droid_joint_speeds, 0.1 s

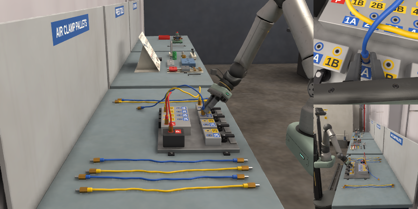R joints 67 30 18 128 77 34 -142, 429 -248 76, 65 25 -72, 35 -94 -1, 15. Torso joints 485. Base. Camera 587 1189 552, 3 -95 -30, -100 -3 -2

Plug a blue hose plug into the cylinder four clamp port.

[0.01, 0.07, 0.01, 0.00, 0.08, -0.03, -0.12, 1.00, -0.001, 0.000, 0.000, 0.00]
